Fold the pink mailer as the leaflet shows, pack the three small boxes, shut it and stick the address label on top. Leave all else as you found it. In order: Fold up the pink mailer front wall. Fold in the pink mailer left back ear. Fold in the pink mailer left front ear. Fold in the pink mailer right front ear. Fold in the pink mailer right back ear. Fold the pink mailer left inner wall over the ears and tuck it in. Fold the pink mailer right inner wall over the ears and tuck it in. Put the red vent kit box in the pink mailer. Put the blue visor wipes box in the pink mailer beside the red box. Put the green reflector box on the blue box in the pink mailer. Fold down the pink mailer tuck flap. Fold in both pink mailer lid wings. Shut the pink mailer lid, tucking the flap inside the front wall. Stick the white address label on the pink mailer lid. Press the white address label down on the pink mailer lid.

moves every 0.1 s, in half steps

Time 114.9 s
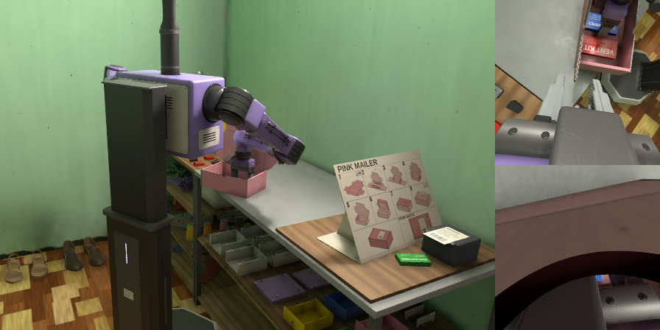C517 R499659683500600500584500446068e538595610 L461607728548582469446500416036e360548710

R500462500
R500422500e519470506
R502392498500502500500e527458509
R503388492e527456507
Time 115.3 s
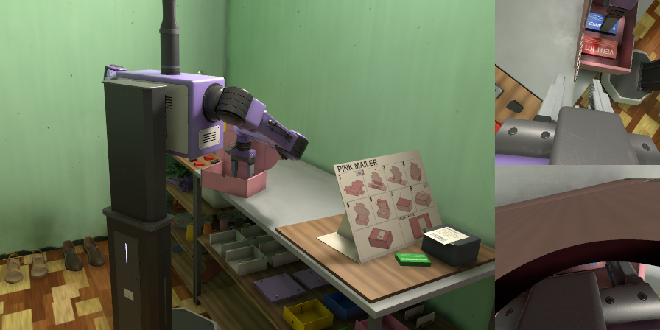C517 R499646683500600501584500445068e541591611 L461607728548582469446500416036e360548710

R510388479500508498500e536446500
R516386462500514496500e543438489
R530384444499520494500e553430474
R543382433499524494500e558422459
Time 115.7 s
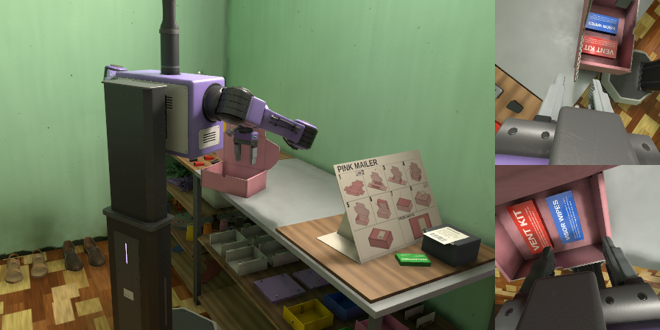C517 R502626676502600501579499438068e548581609 L461607728548582469446500416036e360548710

R558382425499524494500e560416443
R569386419500524496500e558414425
R581394414500522496500e550418412
R588400411499522494500e543422398
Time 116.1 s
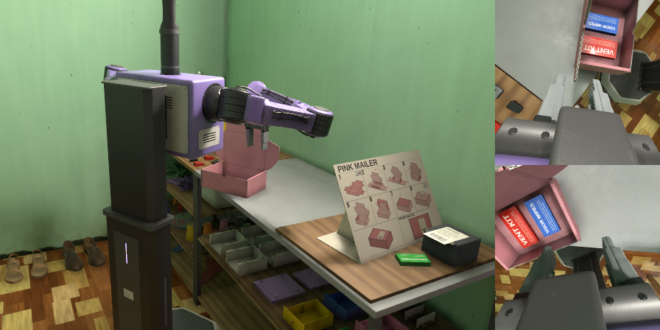C517 R514606662505600502569497428068e559566596 L461607728548582469446500416036e360548710

R594408409499522494500e531432388
R598416408499522494500e520442379
R604424405500522496500e509452368
R608432403500522496500e497460367
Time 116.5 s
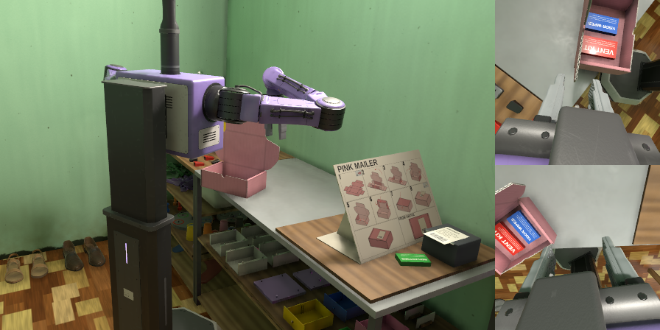C517 R531592646509600502559496419068e563556575 L461607728548582469446500416036e360548710

R609438401500522496500e484468363
R611444399499520494500e472474366
R613450396499520494500e461480372
R615458394501520494500
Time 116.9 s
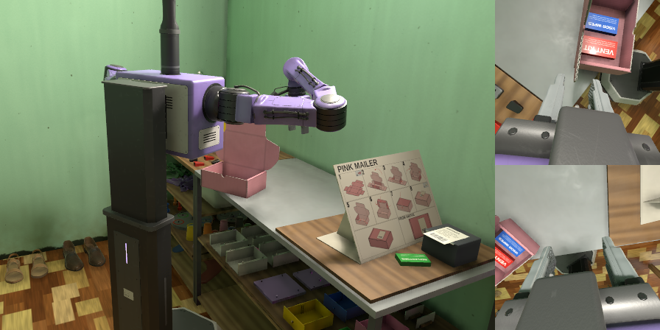C517 R551582628512599501548495413068e559551551 L461607728548582469446500416036e360548710

R614464392502520496500
R614472388502520496500
R614480386502518496500
R613486384501518494500e438498421
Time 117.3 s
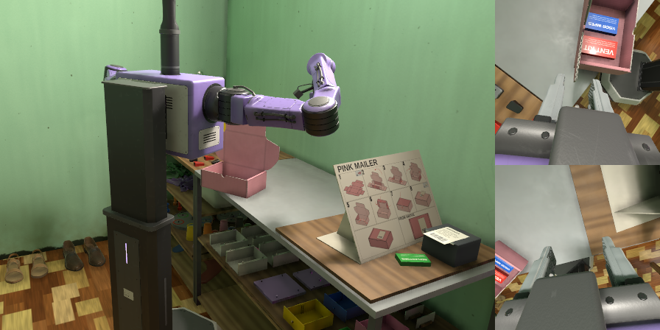C517 R570577609514599502538496408068e549550532 L461607728548582469446500416036e360548710

R611496382501518494500
R609502381501518494497
R605512379502518496500
R603520379502518496500
